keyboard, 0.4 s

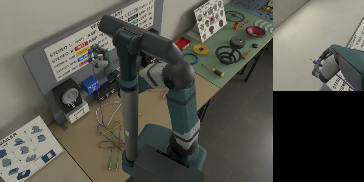R -211 637 745, -90 -44 0, 15 -31 94, 1, tips 20 34 107, 19 56 108, 6 45 62. Base. Camera 1326, 0 77 64, 100 0 0

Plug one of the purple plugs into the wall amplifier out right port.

> w1 x1 B 0 0 -11.6
